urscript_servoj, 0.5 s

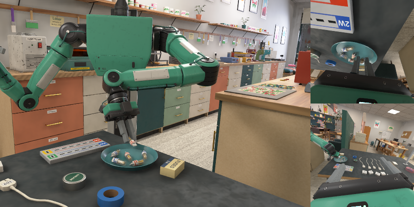R joints 12 31 39 117 -83 81 -55, 515 -429 328, 72 69 -7, 67 -65 36, 110. L joints 71 21 -90 94 -142 97 -69, 651 92 50, 48 34 -81, -60 80 -2, 15. Torso joints 583. Camera 1452 142 351, -97 4 -22, 3 100 5
servoj([0.2059, 0.5396, 0.6824, 2.0437, -1.4572, 1.4109, -0.9682]) # right
rq_move(0) # right
servoj([1.2431, 0.3616, -1.5700, 1.6460, -2.4765, 1.6900, -1.2047]) # left
rq_move(220) # left
set_torso([0.583])

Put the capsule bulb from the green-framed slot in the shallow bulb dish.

servoj([1.2364, 0.3620, -1.5921, 1.6431, -2.4985, 1.6772, -1.2102]) # left
rq_move(226) # left
